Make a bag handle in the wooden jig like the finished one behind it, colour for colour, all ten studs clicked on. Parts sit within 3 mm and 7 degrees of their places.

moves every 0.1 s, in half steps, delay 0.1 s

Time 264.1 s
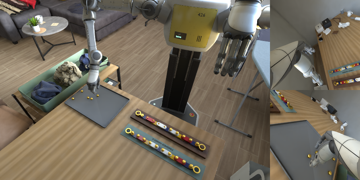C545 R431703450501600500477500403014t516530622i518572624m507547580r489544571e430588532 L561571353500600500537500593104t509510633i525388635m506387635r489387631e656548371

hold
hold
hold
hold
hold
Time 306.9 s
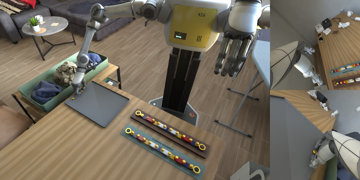C545 R401714461500600500460499408014t516529622i518572623m507547580r489543571e438609545 L561571353500600500537500593104t509510633i525388635m506387635r489387631e656548371

Rt501505500i501496500
hold
Rt501505500
Rt501505500i500496500
Rt501505500i500496500
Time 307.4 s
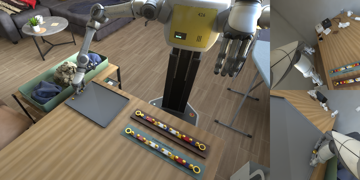C545 R401714461500600500460499408008t517534622i518570623m507547580r489543571e438609545 L561571353500600500537500593104t509510633i525388635m506387635r489387631e656548371

Rt501505500i500496500
Rt501505500i501496500
Rt500502499i500498499
Rt500505498i500496498m500500497r500500497
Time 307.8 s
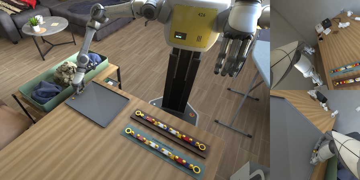C545 R401714461500600500460499408002t518538623i518567623m507547580r489543571e438609545 L561571353500600500537500593104t509510633i525388635m506387635r489387631e656548371

Rt501506497i501494497
Rt500506498i501494498m500500496r500500497
Rt500506498m500500497r500500497
Rt500506498m500500497r500500497
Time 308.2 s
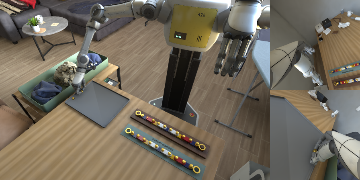C545 R401714461500600500460500408002t518539622i519566623m507547577r489544568e438609545 L561571353500600500537500593104t509510633i525388635m506387635r489387631e656548371

Rt500506498m500500497r500500497
Rt500506498m500500497r500500497
hold
Rt500506498m500500497r500501497
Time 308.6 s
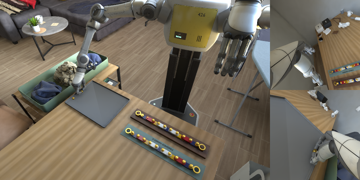C545 R401714461500600500460500408002t518539622i518566623m507547573r489544565e438609545 L561571353500600500537500593104t509510633i525388635m506387635r489387631e656548371

hold
Rt500506498m500500497r500501498
R501494501
R501488501t500506498m500501498r500501499
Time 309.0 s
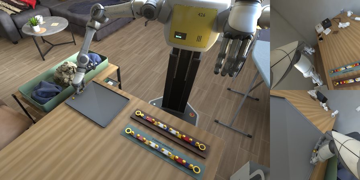C545 R401714461500600500460500408002t518539622i518566623m507547570r489545562e438609545 L561571353500600500537500593104t509510633i525388635m506387635r489387631e656548371

R501480501
R504472501
R510464498t500506498m500501499r499501499
R517460494
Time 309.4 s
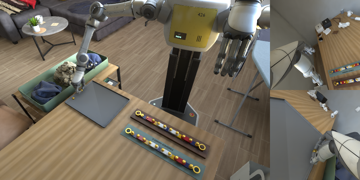C545 R401711461500600500460500408002t518539622i518567623m507548568r489546561e437606545 L561571353500600500537500593104t509510633i525388635m506387635r489387631e656548371

R530458485
R543458474
R554466471
R561472469e481440447
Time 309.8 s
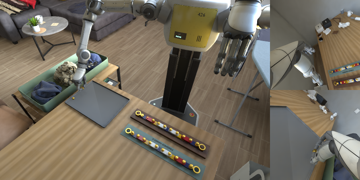C545 R408702457499600500460499408002t518539622i518567623m507549567r488546560e432588537 L561571353500600500537500593104t509510633i525388635m506387635r489387631e656548371

R571480464e485460451
R586490459
R594494453
R600498453
